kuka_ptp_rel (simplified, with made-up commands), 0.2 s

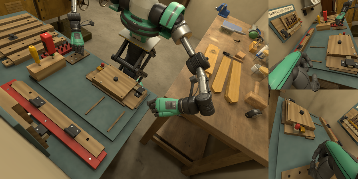R joints 64 86 -79 130 81 -32 -11, 390 -195 868, 6 9 -99, 61 78 11, 0, tips 17 35 106, 19 56 108, 7 43 70, -10 41 62, -21 40 56. L joints 64 59 -35 61 107 -99 -48, 504 403 989, -28 -23 -93, -57 82 -3, 12, tips 18 -28 107, 18 -66 108, 7 -44 74, -10 -40 66, -21 -39 59. Torso joints 250. Base. Camera 907 410 1515, -61 -20 -77, -54 82 21

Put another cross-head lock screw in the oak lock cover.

R: PTP_REL {A1 0.97, A2 -3.43, A3 1.65, A4 2.95, A5 -3.43, A6 -3.76, A7 5.22}
R: GRIP(0.0)
L: PTP_REL {A1 0.01, A2 -0.01, A3 -0.01, A4 0.05, A5 -0.01, A6 0.01, A7 0.05}
L: GRIP(12.1)
